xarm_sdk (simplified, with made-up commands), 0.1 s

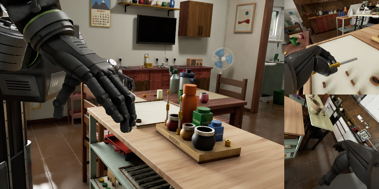R 353 -422 314, 2 1 -100, 98 -18 2, 81, tips 13 -17 100, 18 95 101, 3 95 102, -10 96 99, -24 93 82. L 224 711 119, 29 -44 -85, -83 -55 0, 10, tips 12 -26 104, 20 -48 106, 6 -49 105, -8 -33 51, -18 -33 45. Base. Camera 458 -749 426, -11 97 -21, 99 12 4
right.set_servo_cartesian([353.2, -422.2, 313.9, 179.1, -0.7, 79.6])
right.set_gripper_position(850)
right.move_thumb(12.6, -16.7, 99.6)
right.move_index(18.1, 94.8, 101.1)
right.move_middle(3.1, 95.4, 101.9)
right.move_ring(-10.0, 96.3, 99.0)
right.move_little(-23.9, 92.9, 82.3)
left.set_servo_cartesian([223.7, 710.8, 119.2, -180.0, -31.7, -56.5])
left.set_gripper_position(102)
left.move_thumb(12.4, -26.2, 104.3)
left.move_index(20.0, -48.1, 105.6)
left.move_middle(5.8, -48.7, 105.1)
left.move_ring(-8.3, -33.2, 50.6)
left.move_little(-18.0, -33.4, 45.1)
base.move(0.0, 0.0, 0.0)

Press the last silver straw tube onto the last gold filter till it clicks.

right.set_servo_cartesian([353.5, -422.2, 313.9, 179.0, -0.7, 79.6])
right.move_thumb(12.5, -16.9, 99.5)
right.move_index(17.9, 95.2, 100.4)
right.move_middle(3.2, 96.2, 102.0)
right.move_ring(-9.9, 95.4, 98.9)
right.move_little(-23.9, 93.0, 82.4)
left.set_servo_cartesian([269.4, 699.5, 178.5, -179.9, -27.8, -60.5])
left.set_gripper_position(0)
left.move_thumb(13.8, -38.8, 100.5)
left.move_index(19.1, -41.1, 103.7)
left.move_middle(5.3, -43.3, 102.7)
left.move_ring(-8.3, -33.3, 49.9)
left.move_little(-17.8, -33.9, 44.3)
base.move(0.0, 0.1, 0.0)
